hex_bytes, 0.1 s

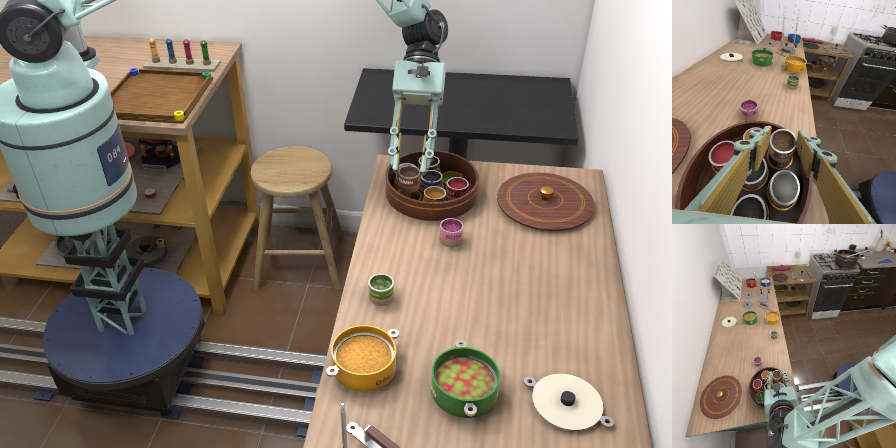R 136 941 1382, -15 64 -75, -98 -1 19, 51. Camera 1050, -3 63 78, 100 4 0

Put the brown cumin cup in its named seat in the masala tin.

7B2803841800800800BBF
